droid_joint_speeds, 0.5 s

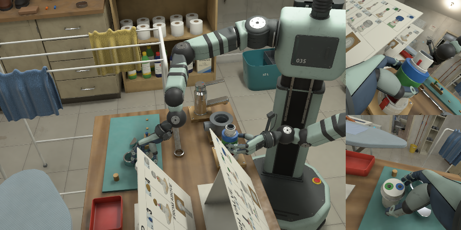R joints 69 66 98 81 51 49 11, 561 -529 66, 55 0 -84, 0 -100 0, 70, tips 13 -2 104, 20 81 105, 5 80 105, -8 34 55. L joints 68 -2 49 84 -47 27 -23, 406 -244 96, -12 -99 -10, -99 12 -1, 52, tips 13 -9 105, 19 -73 107, 5 -72 105, -9 -37 49. Torso joints 740. Base. Camera 1326 -135 950, -74 -26 -62, -29 95 -6

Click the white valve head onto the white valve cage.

[-0.03, -0.11, -0.07, -0.18, -0.18, -0.04, -0.09, 0.34, 0.000, 0.018, 0.000, 0.000, -0.018, 0.000, 0.000, -0.018, 0.000, 0.000, 0.000, 0.000, 0.00, 0.00, 0.00, 0.00, 0.00, 0.00, 0.00, 0.54, 0.000, 0.000, 0.000, 0.000, 0.000, 0.000, 0.000, 0.000, 0.000, 0.000, 0.000, 0.000, 0.000, 0.000, 0.000, 0.000]
